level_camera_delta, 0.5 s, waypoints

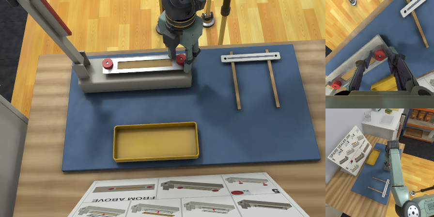R 8 675 448, 0 100 0, 81 0 -59, 44. Camera 1580, -5 91 41, 100 6 0

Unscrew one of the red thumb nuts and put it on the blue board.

R500501500500500500477
